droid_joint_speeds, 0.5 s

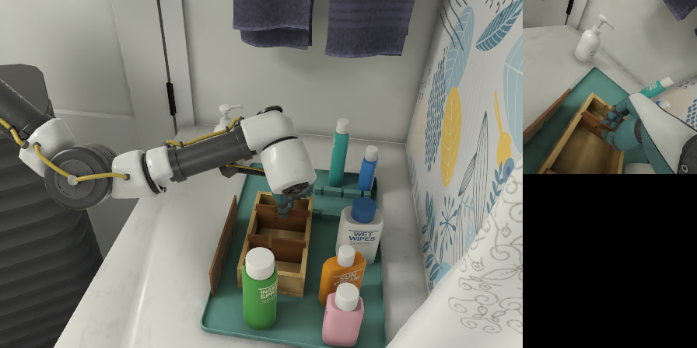R joints 33 38 67 67 -88 -65, 517 -431 68, 3 2 -100, 58 82 3, 2, tips 15 37 124, 23 54 125, 6 54 125, -10 43 55, -22 42 51. Torso joints 455. Base. Camera 188 -989 674, 35 70 -62, 90 -44 1

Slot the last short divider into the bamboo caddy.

[-0.13, 0.13, 0.31, 0.09, 0.04, 0.31, 0.86, 0.000, -0.012, 0.001, 0.000, 0.016, 0.000, 0.000, 0.016, 0.001, 0.001, -0.002, 0.007, -0.001, -0.003, 0.004, 0.000, 0.000, 0.000, 0.000]
